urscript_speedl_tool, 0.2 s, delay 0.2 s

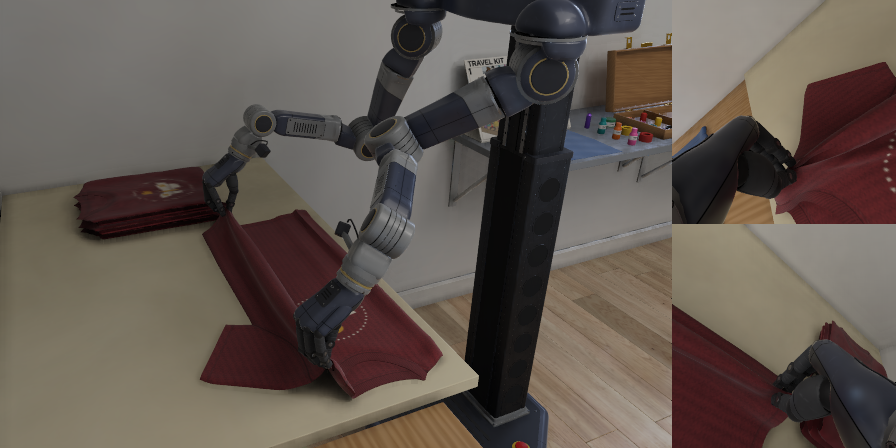R -274 632 1335, 2 100 1, -91 2 -42, 0, tips 15 36 125, 21 50 126, 4 50 126, -13 48 122, -27 49 109. L -26 633 790, 2 100 2, 91 -2 42, 0, tips 14 -35 125, 21 -50 125, 2 -49 126, -12 -47 122, -28 -49 109. Base. Camera 1505, 0 45 89, 100 0 0

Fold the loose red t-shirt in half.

speedl(in_tool([0.000, -0.004, -0.005, 0.02, 0.03, 0.00]), a=5) # right
rq_move(255) # right
set_thumb([0.000, 0.000, 0.000]) # right
set_index([0.000, 0.000, 0.000]) # right
set_middle([0.000, 0.000, 0.000]) # right
set_ring([0.000, 0.000, 0.000]) # right
set_little([0.000, 0.000, 0.000]) # right
speedl(in_tool([0.000, 0.006, -0.003, 0.00, 0.00, 0.00]), a=5) # left
rq_move(255) # left
set_thumb([0.000, 0.000, 0.000]) # left
set_index([0.000, 0.000, 0.000]) # left
set_middle([0.000, 0.000, 0.000]) # left
set_ring([0.000, 0.000, 0.000]) # left
set_little([0.000, 0.000, 0.000]) # left
set_base([0.000, 0.000, 0.00])
